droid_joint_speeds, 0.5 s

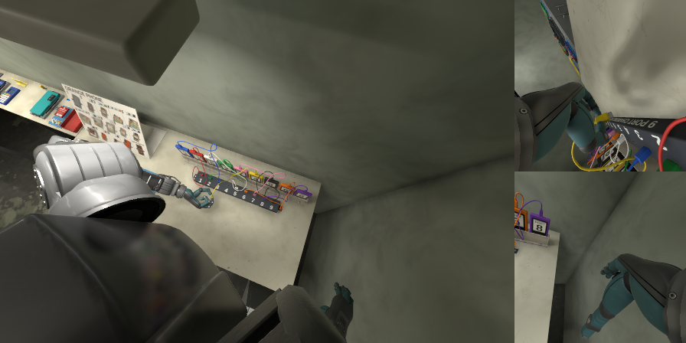R joints -54 12 4 142 5 -52 9, 251 -266 257, -1 0 -100, 100 0 -1, 96, tips 15 -12 123, 21 106 124, 4 106 125, -13 107 122. L joints -44 49 -30 79 -3 48 -83, 117 305 80, 92 -24 -32, 33 90 27, 4, tips 18 -33 106, 19 -59 109, 7 -45 62, -10 -43 56. Torso joints 694. Base. Camera 191 42 969, 19 25 -95, 80 -59 0

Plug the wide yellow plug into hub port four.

[0.00, 0.00, 0.00, 0.00, 0.00, 0.00, 0.00, 0.00, 0.000, 0.000, 0.000, 0.000, 0.000, 0.000, 0.000, 0.000, 0.000, 0.000, 0.000, 0.000, 0.02, -0.36, 0.17, -0.18, 0.28, 0.24, 0.02, 1.00, 0.002, 0.002, 0.002, 0.000, 0.000, 0.000, 0.000, 0.000, 0.000, 0.000, 0.000, 0.000, 0.000, 0.000, 0.000, 0.000]
